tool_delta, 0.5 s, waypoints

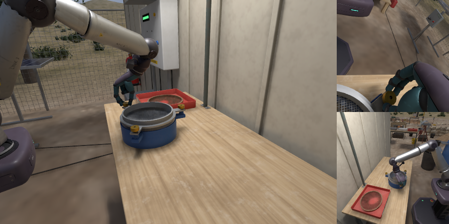R -188 259 740, 0 100 -1, -96 1 27, 19, tips 15 29 124, 24 62 125, 6 63 125, -10 40 59, -21 40 54. Base. Camera 1162, -2 39 92, 100 4 0

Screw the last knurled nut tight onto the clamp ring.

R499499499499501633485t502519494i499493498m500492497r500501497l500501498 B500499500
